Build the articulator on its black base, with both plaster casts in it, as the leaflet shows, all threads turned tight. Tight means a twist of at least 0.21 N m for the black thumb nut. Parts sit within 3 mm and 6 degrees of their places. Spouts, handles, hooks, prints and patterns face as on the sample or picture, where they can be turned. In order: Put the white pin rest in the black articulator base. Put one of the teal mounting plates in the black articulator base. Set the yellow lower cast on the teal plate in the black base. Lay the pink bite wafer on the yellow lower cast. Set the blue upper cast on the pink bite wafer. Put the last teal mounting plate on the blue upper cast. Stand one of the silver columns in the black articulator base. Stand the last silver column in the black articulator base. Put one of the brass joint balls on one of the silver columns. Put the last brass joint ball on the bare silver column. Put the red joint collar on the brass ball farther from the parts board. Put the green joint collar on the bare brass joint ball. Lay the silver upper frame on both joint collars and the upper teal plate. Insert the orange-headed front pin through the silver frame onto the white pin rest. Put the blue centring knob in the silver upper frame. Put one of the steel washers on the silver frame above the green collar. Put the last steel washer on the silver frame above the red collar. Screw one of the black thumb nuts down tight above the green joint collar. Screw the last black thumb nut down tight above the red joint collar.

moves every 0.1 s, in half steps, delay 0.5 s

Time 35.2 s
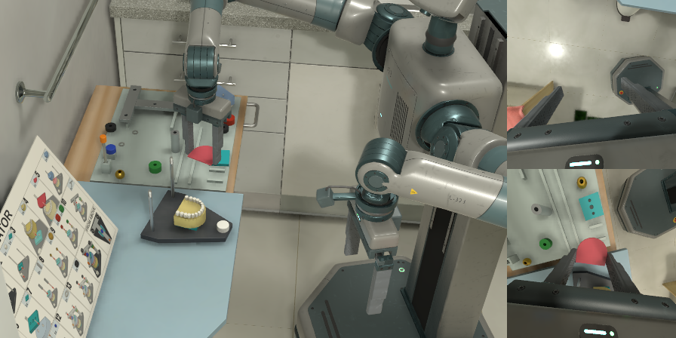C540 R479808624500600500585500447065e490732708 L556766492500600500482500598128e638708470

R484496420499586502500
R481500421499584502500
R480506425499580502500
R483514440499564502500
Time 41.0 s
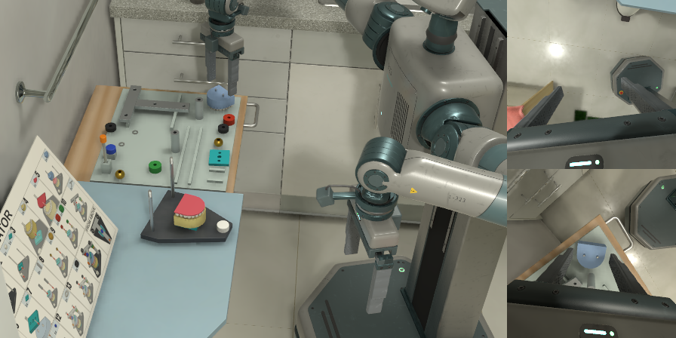C540 R489816711500600500565500424080e542745778 L555766492500600500482500598128e637707470

R501498498
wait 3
R502514501
R502530501
R502544501
R502544501
R502536501
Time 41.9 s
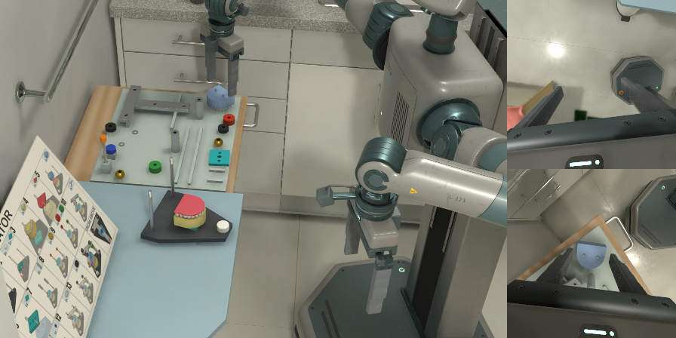C540 R489816711500600500565500424080e541745778 L555766492500600500482500598128e637707470

R502526501
R500514500
hold
hold
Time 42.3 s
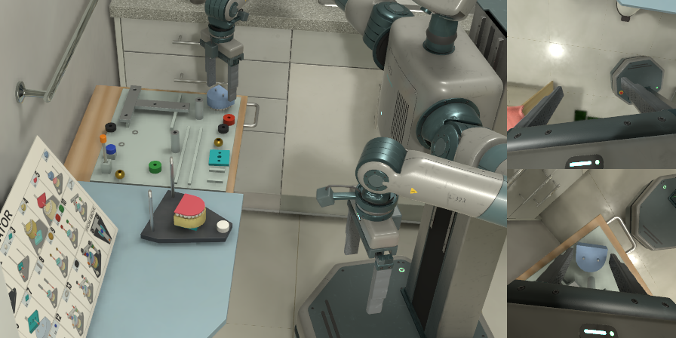C540 R489821711500600500565500424080e541746778 L556766492500600500482500598128e637707470

R503500500500500500460
R503500500500500500460
R503498500500500500460
R502498501500500500490
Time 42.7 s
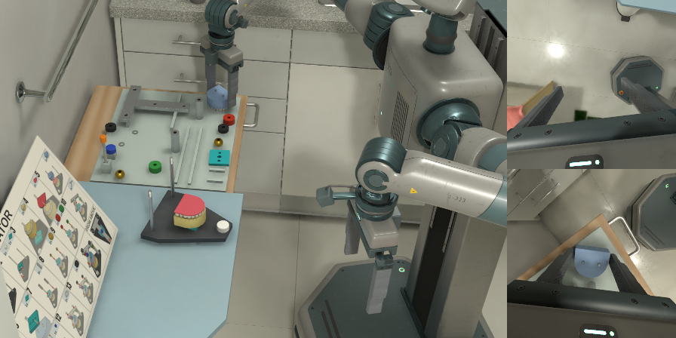C540 R489826711500600500565500424080e541747778 L556766492500600500482500598128e637707470

R502498501500500500490
R502498501500500500490
hold
hold
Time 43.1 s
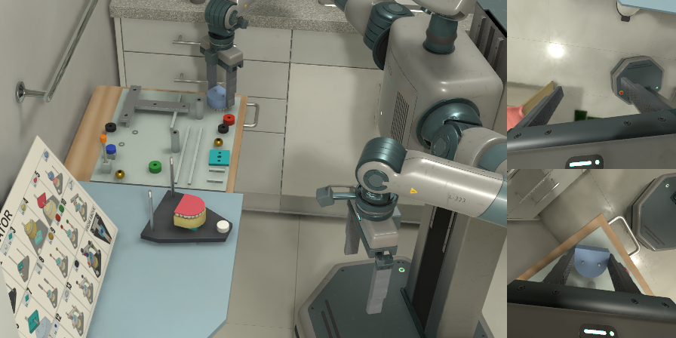C540 R489826711500600500565500424067e540748777 L556766492500600500482500598128e637707470

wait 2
R503480500
R503456497500498500500
R501422483499486502500
R504402464500470500500e481464489
R506398434500456500500e457452471
R506408410500446500500
R505426389500440500500
R503438379500438500500
R501454372500438500500
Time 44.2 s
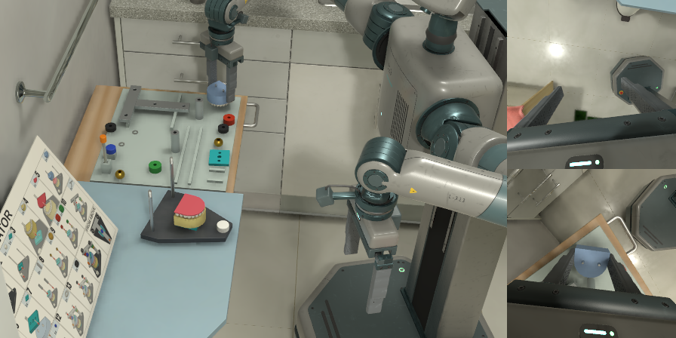C540 R489821711500600500566500425067e541746777 L555766492500600500482500598128e637707470

R500462368498438499500e404456403
R496472366498438499500e408460398
R494476366497438500500e413462389
R491482366499438502500
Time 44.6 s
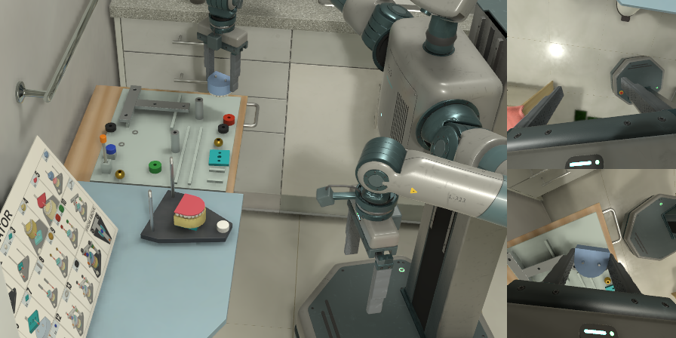C540 R489805697500600500585500447067e532738771 L556766492500600500482500598128e637708470

R489486365499440502500
R486490365499440502500
R484494365497438500500
R482496367498438499500e442496374
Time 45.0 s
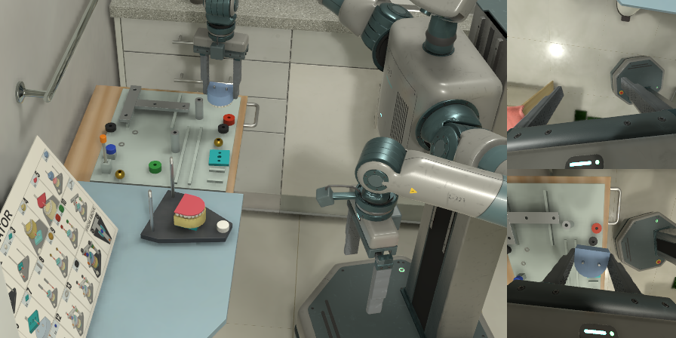C540 R489798675500600501598500481067e515731755 L555766492500600500482500598128e637707470

R480498367497438500500e449500369
R478502368499438502500e455502367
R475506369499438502500e463508371
R471508370499438502500
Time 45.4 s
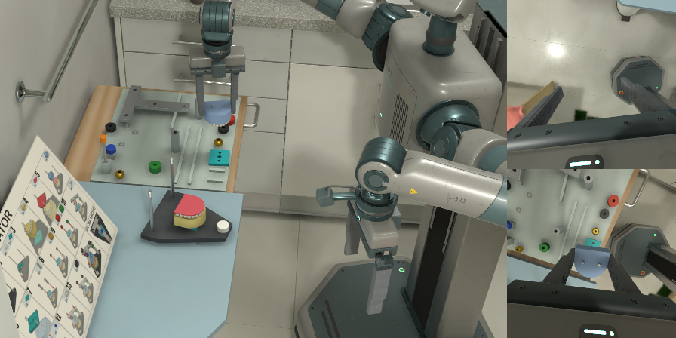C540 R487796652500600501598500518067e501727735 L556766492500600500482500598128e637708470

R468510371499440502500
R467514372499440502500
R466518376499440502500
R469522389499446502500
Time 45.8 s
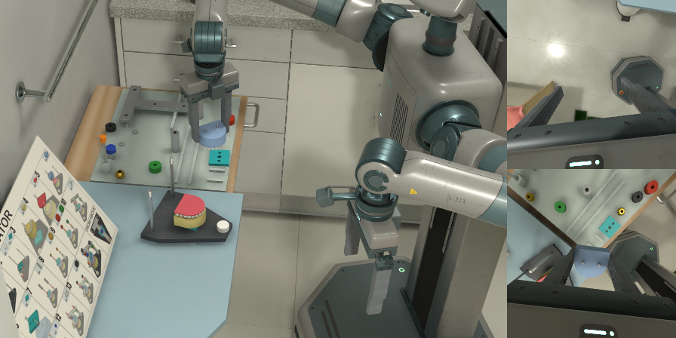C540 R483796629501600500585499552067e492726713 L556766492500600500482500598128e637708470

R470524409499454502500
R478522436499468502500
R486520461499480502500
R493512484
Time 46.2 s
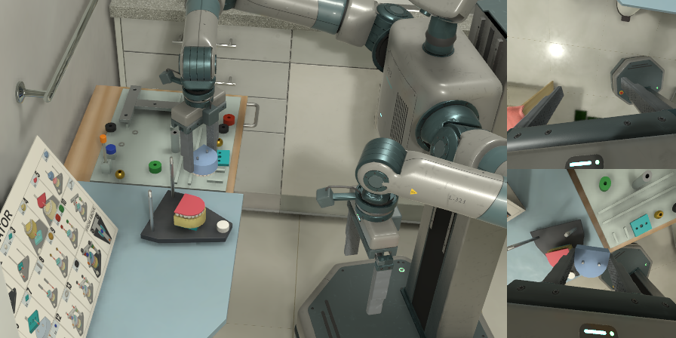C540 R478798606501600501561499579067e487729690 L555766492500600500482500598128e638708471

hold
hold
hold
hold
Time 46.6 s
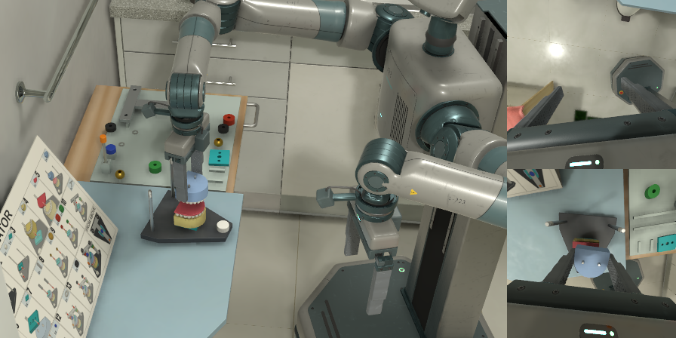C540 R473802589501600501536499593067e487734672 L556767492500600500482500598128e638707471

hold
R502498504
hold
hold
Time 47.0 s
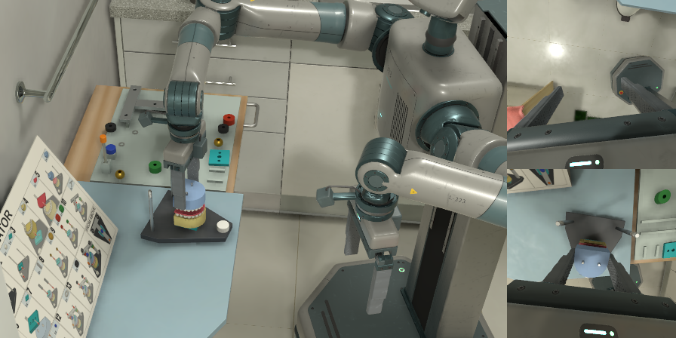C540 R472804586500600501532499595067e487735670 L556766492500600500482500598128e638707471

R502496504
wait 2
R503500503
R503504503
R503508503499500502500
R502512504
hold
R500504503
